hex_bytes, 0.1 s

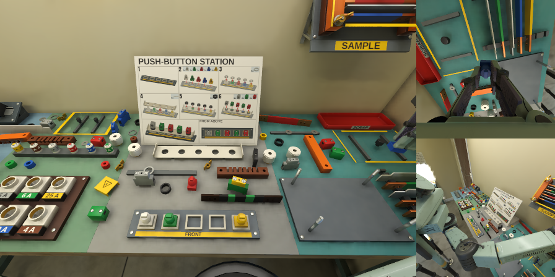R 522 338 354, -1 100 0, -24 0 -97, 19. Base. Camera 484, 0 69 73, 100 0 0

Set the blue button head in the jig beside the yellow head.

800800800800800800EAF7B28C5802
